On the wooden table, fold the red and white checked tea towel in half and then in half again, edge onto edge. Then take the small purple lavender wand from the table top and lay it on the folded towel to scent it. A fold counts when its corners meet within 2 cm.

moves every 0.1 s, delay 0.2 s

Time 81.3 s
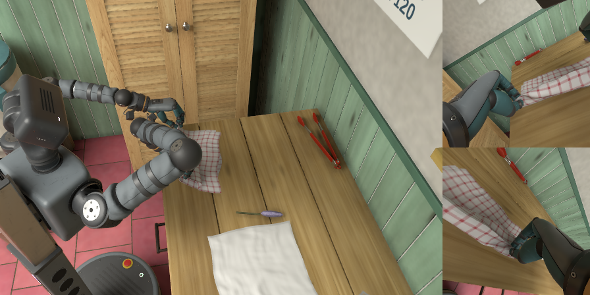C548 R467746440509597478600492504000t514532625i518548625m505547626r488547622l472549610e475675400 L458746494550585486414548483000t516466624i518452625m505453625r487453622l472451609e347711505

R487511496499503504500 L487511496500502502500
R489510496500502503500 L488510497
R490508496500501502500 L491507498500501501500
R493505497499501502500 L494505498500501501500
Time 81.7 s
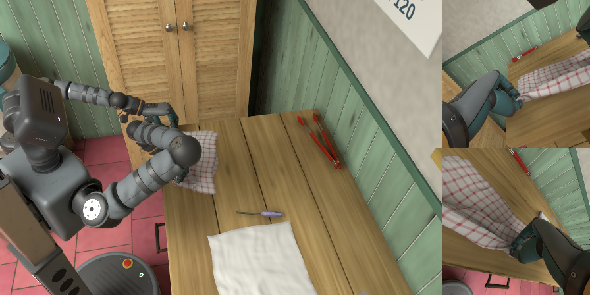C548 R462750439503598479600497500000t514532625i518548625m505547626r488547622l472549610e474677404 L453751494548586485413546484000t516466624i518452625m505453625r487453622l472451609e343711504

hold
hold
hold
R498491497501499504500 L497490498501501504500
R496479497501499508500 L496478498501501508500e506466499
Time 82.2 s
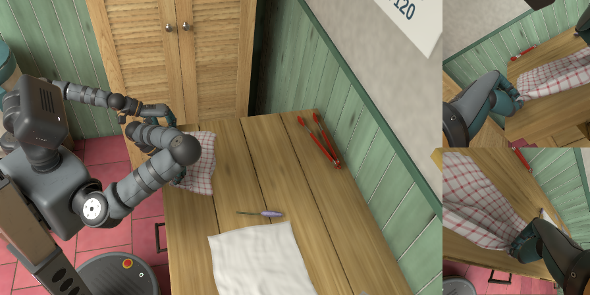C548 R460751439502598478600498499000t514532625i518548624m505547626r488547622l472549610e474678405 L452752494548587485412546485000t516466624i518452625m505453625r487453622l472451609e342711504

R495470496501499510500e501488475 L496468497501501511500e508460497
R495464496501499512500e497484472 L495463498501501514500
R494461496501499514500e497487472 L493461497502502515500
R493460497500499515500e499492477 L493459497502503515500
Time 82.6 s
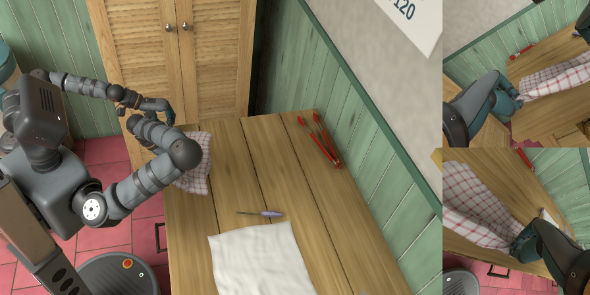C548 R458741439491598480600509501000t514532625i518548624m505547626r488547622l472549610e474672394 L450741494536592485407535486000t516466624i518452625m505453625r487453622l472451609e344696503

R490461496501499514500e495491481 L490460497501503515500
R487462496502500514500e493490484 L487461497502502516500
R483463495502501515500e495493488 L483462496502502517500
R480466495503501514500 L480464495502502517500
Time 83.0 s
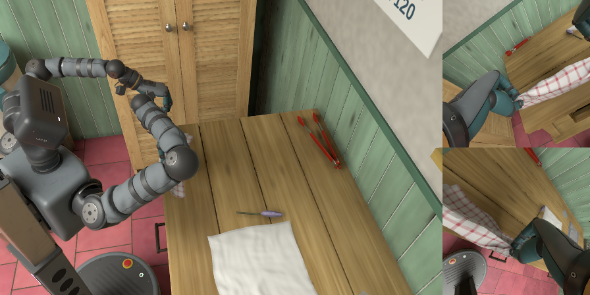C548 R454723438471594482595530502000t514532625i518548624m505547626r488547622l472549610e472668384 L446724493515598487401513490000t516466624i518452625m505453625r487453622l472451609e349685500

R478470495503501514500 L478468495503503518500
R477476495502501514500 L477476495503502518500
R476493495502501511500 L477494495502502517500
R477513495502501508500 L478513496502502516500
